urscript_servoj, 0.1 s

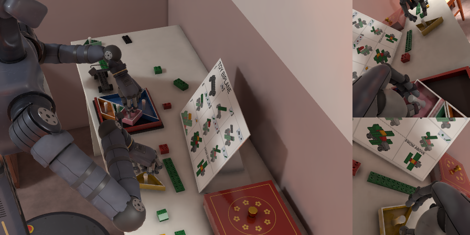R joints 44 40 -82 133 12 -106 101, 384 -132 75, 0 0 -100, 94 -34 0, 36, tips 15 22 124, 24 72 126, 6 72 126, -10 40 66, -21 39 59. L joints 8 49 -21 115 76 -66 -41, 412 195 70, 2 -9 -100, -33 94 -9, 6, tips 15 -34 124, 23 -54 125, 6 -56 125, -10 -43 56, -22 -42 51. Torso joints 699. Camera 108 -1206 1304, 25 70 -67, 94 -33 1
servoj([0.7611, 0.6919, -1.4333, 2.3189, 0.2143, -1.8485, 1.7585]) # right
rq_move(160) # right
set_thumb([0.015, 0.022, 0.124]) # right
set_index([0.024, 0.072, 0.126]) # right
set_middle([0.006, 0.072, 0.126]) # right
set_ring([-0.010, 0.040, 0.066]) # right
set_little([-0.021, 0.039, 0.059]) # right
servoj([0.1396, 0.8490, -0.3641, 2.0081, 1.3278, -1.1600, -0.7222]) # left
rq_move(238) # left
set_thumb([0.015, -0.034, 0.124]) # left
set_index([0.023, -0.054, 0.125]) # left
set_middle([0.006, -0.056, 0.125]) # left
set_ring([-0.010, -0.043, 0.056]) # left
set_little([-0.022, -0.042, 0.051]) # left
set_torso([0.699])

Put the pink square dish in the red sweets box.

rq_move(161) # right
set_index([0.024, 0.073, 0.126]) # right
set_middle([0.006, 0.072, 0.125]) # right
set_little([-0.022, 0.039, 0.059]) # right
servoj([0.1350, 0.8415, -0.3712, 1.9964, 1.3202, -1.1508, -0.7331]) # left
rq_move(255) # left
set_thumb([0.016, -0.046, 0.120]) # left
set_index([0.023, -0.049, 0.123]) # left
set_middle([0.005, -0.051, 0.122]) # left
set_ring([-0.010, -0.043, 0.055]) # left
set_little([-0.021, -0.041, 0.051]) # left
